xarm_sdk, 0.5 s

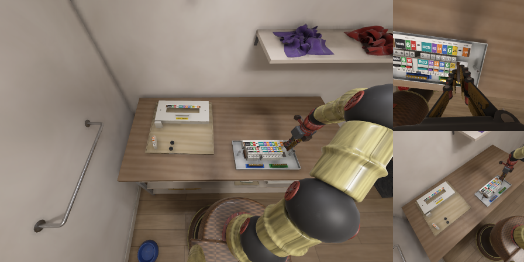R 511 -316 952, 0 1 -100, 25 -97 -1, 7. Base. Camera 47 193 1759, 54 5 -84, 8 -100 0
arm.set_servo_cartesian([510.8, -316.1, 951.7, -179.2, -0.2, 14.7])
arm.set_gripper_position(45)
base.move(0.0, 0.0, 0.0)

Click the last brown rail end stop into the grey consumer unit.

arm.set_servo_cartesian([504.8, -346.6, 896.9, -179.7, 0.0, 5.2])
arm.set_gripper_position(1)
base.move(-0.1, 0.0, 0.0)
